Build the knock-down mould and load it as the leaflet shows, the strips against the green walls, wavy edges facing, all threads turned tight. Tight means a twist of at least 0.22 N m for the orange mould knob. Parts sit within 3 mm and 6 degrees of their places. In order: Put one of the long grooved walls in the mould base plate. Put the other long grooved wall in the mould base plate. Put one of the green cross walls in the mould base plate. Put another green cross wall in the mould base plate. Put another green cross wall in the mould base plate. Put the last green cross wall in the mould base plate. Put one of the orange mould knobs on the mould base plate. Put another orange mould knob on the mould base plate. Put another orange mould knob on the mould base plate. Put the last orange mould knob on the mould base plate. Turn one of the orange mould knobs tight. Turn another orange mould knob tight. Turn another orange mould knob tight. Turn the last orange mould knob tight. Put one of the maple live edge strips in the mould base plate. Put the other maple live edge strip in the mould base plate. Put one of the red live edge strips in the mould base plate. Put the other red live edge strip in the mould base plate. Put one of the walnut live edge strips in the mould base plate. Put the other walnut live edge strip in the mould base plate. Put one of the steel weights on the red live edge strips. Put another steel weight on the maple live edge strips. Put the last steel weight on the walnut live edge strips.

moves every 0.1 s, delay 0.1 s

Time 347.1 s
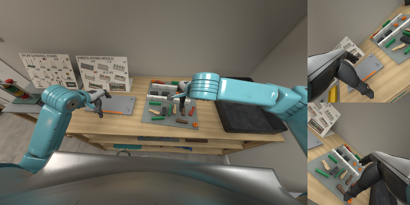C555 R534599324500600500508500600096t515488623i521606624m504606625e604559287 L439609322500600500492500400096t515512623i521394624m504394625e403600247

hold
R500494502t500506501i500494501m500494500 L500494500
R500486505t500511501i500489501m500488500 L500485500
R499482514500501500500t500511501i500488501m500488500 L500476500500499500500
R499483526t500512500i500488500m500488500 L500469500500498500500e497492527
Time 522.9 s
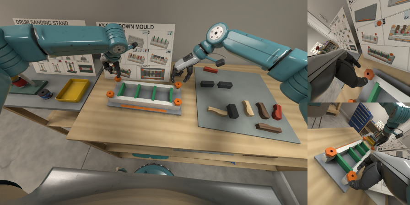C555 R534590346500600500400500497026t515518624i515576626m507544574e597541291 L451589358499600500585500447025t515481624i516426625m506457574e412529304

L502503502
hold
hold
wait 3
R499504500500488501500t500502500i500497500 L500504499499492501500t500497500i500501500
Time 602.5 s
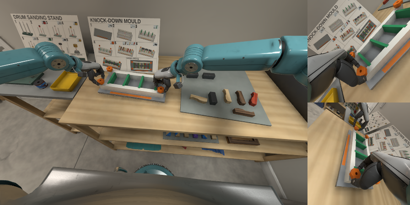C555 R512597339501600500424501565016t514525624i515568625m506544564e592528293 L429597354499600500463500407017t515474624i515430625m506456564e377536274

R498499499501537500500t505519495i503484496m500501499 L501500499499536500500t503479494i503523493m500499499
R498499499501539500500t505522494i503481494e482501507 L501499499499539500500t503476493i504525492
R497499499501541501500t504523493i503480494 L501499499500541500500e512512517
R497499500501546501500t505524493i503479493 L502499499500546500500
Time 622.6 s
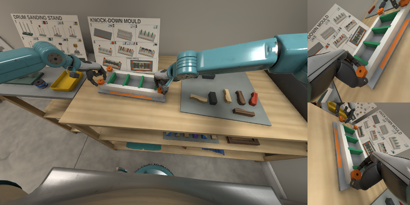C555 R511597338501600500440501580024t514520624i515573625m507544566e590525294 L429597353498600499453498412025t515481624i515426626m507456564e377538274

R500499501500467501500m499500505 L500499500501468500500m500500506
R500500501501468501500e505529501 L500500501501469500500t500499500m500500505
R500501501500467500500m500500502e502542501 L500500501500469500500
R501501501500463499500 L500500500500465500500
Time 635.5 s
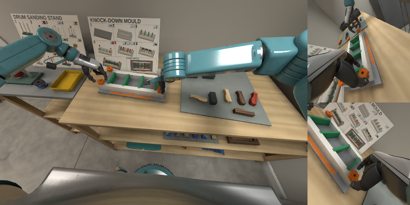C555 R511593339500600501493499600027t512517624i515576626m507543571e583529297 L429593354500600500401500484028t517483624i515424625m506457571e386545285

R524494498500504500500 L500472500500488500500
R534496497500507500500e526493489 L500463500500481500500
R542498497499510500500t501500500 L500456500500475500500
R550500496499513500500 L500453499500469500500
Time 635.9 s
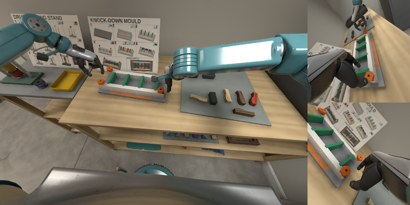C555 R521590338500600501498499600026t514518624i515575626m507543574e591526294 L429581354500600500405500469027t515482624i515424625m506457574e383540282

R556500496499516500500 L501453499500466500500
R556501496500517499500e533499478 L501454499500466499500e492479489
R553502496500516499500e530499478 L500456499500466499500
R545507496499513499500e524503481 L498457496500465500500
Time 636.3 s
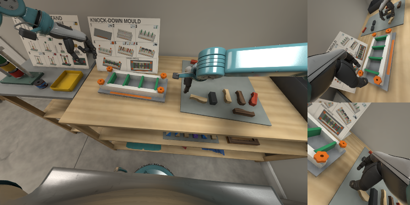C555 R543590336500600500520500598026t515518624i515575626m507543574e606526285 L430562353500600500430500429026t515482624i515424625m506457574e379532277

R537512497499510500500e519507484 L496458492500465500500
R524517498500507500500e512508490 L490464482500465499500
R512519499500504499500 L485474470500466499500
R503514500 L481484465500470500500
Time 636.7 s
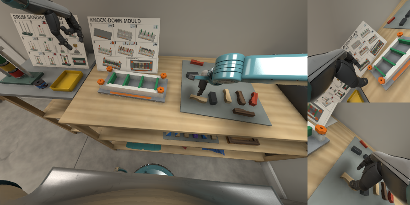C555 R559595334499600500535501594026t515518624i515575626m507543574e614529278 L427544349500600501473501404026t515482624i515424625m506457574e378525274

R500508500 L482494466500475500500
L485499472499481500500
L488500477499487500500
L493501486499493500500
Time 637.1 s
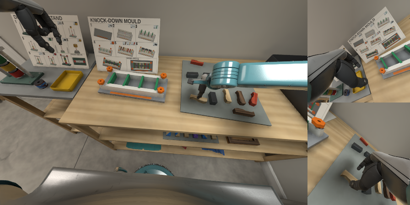C555 R560599334500600499536500593026t515518624i515575626m507543574e614531279 L420540336500600502511502401026t515482624i515424625m506457574e373524266

L497501494
hold
hold
R500500500i500499500
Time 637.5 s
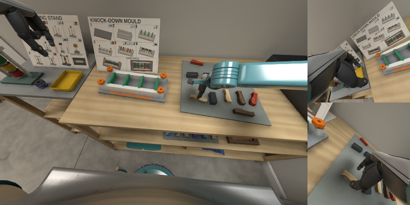C555 R560599334500600499536500593026t515518624i515575626m507543574e614531279 L418540332500600501517501401026t515482624i515424625m506457574e372525264

Rt500504500i500495500
hold
Rt500504500
Rt500501500i500498499
Rt501507499i501491498m500500499
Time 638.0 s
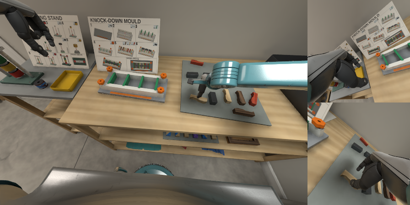C555 R560599334500600500536500593020t515522624i515570625m507543574e614531279 L418540332500600501517501401026t515482624i515424625m506457574e372525264

R500501500t500502500i499500500m500500501
R499509501t500505499i500496499m499500500
R499520503500499501500t499498501i499504501m500500501
R499524502i500503501
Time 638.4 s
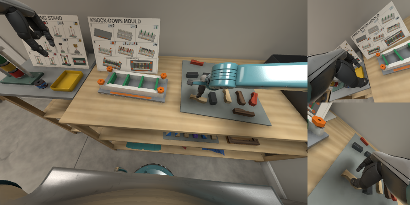C555 R560602335500600499536500593014t516526624i515566624m506543574e614531279 L418540332500600501517501401026t515482624i515424625m506457574e372525264

R500522501
R500514500
hold
hold
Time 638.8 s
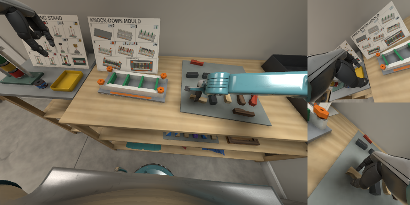C555 R560609335500600499535501594018t515523625i515570626m507543574e613536280 L418540332500600501517501401026t515482624i515424625m506457574e372525264

R500500500t500503500i500498500
Rt500507500i500494500
hold
Rt500506500i500494500
Rt500505500i500494500
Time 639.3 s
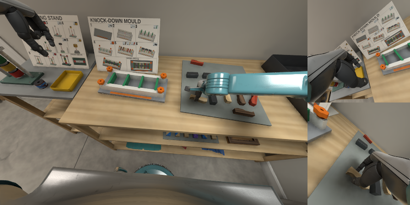C555 R560609335500600500535501594009t515529625i515565626m507543574e613537280 L418540332500600501517501401026t515482624i515424625m506457574e372525264

Rt500505500i500494500
Rt500502499i500497499
Rt501507497i502492497m500500499
Rt501513495i502486495m500500497
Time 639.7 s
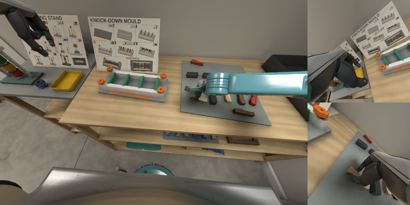C555 R560609335500600500535501594006t515531625i515561626m507543574e613537280 L418540332500600501517501401026t515482624i515424625m506457574e372525264

Rt502517495i503484495
Ri502485495m500500497
R500495500t501515495m500500497
R500489500m500500497e501491499
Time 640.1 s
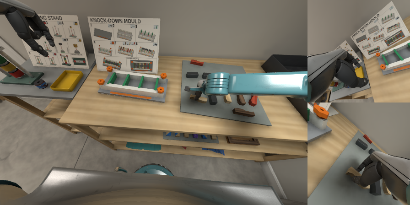C555 R560609335500600499535501594004t515533624i516560626m507543571e613537280 L418540332500600501517501401026t515482624i515424625m506457574e372525264

R500485500m500500497e501489499
R500484500e502490498
R500481500500496500500t502515495m500500497
R499477501500490500500
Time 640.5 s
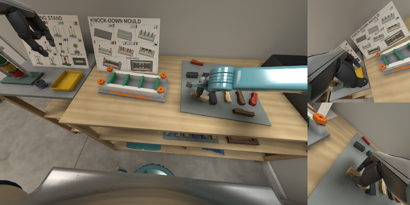C555 R560603335500600500535501594004t515533624i515560626m507544568e613533279 L418540332500600501517501401026t515482624i515424625m506457574e372525264

R493474503500482500500m500500497
R487473506500473500500
R481478509500467500500m500501498e504486494
R478484511501465500500
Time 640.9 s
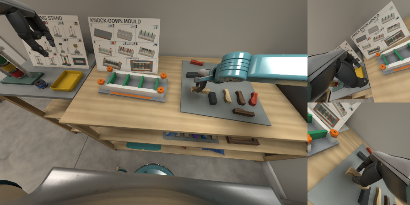C555 R556592337500600499504501600004t515533624i515560626m507544565e617528276 L418540332500600501517501401026t515482624i515424625m506457574e372525264

R475491512501465500500
R475496512500465500500
R475498512500465500500
R474499513501465500500
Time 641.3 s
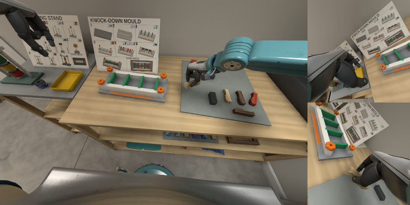C555 R545589342501600499455501589005t515533624i515560626m507545564e615525277 L418540332500600501517501401026t515482624i515424625m506457574e372525264

R473500513501466500500
R472501514500467500500
R474500513500471500500
R478500510501478501500
